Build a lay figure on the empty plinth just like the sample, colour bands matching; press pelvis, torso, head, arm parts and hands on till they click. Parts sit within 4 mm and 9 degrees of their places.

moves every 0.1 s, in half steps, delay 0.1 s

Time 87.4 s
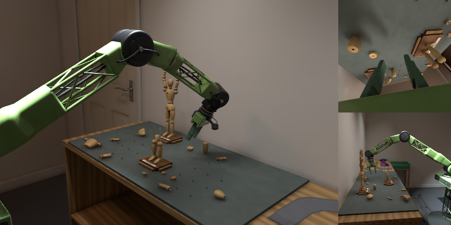C516 R531638610458589517446491416046e471533543

R568524553508502487500
R547520538508500490500
R527514523505500494500
R512510511502500496500
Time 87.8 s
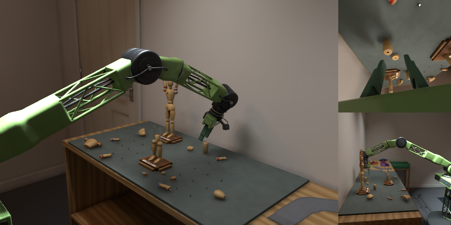C516 R543643620465591522445499416046e476545547

hold
hold
hold
hold
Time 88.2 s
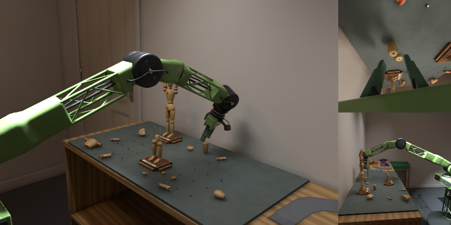C516 R544644621466591522445500417046e476545547

R500514500
R500528500500500500489
R502544499
R502548499
